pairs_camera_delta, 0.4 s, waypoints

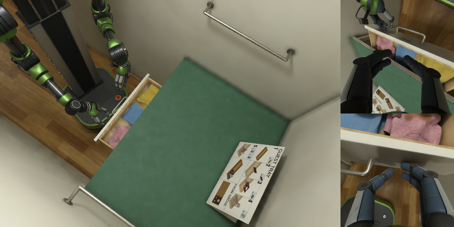R -404 44 1488, 55 61 58, -36 79 -49, 14, tips 0 -16 145, 12 16 147, -12 15 147. L -285 -164 1382, -18 81 56, 39 -47 80, 25, tips 0 22 146, 12 -20 146, -12 -20 146. Base. Camera 2170, 9 -33 -94

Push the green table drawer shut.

R: position x=+39 y=+22 z=-5 rotation rx=-0.5 ry=+5.7 rz=-0.2 grip=+1 thumb thumb_x=+0 thumb_y=+0 thumb_z=+0 index index_x=+0 index_y=+2 index_z=+1 middle middle_x=+0 middle_y=+1 middle_z=+0 | L: position x=+0 y=+0 z=+0 grip=+1 thumb thumb_x=+0 thumb_y=+1 thumb_z=+0 index index_x=+0 index_y=+0 index_z=+0 middle middle_x=+0 middle_y=+0 middle_z=+0 | base forward=+0 left=+0 turn_left=+0.0
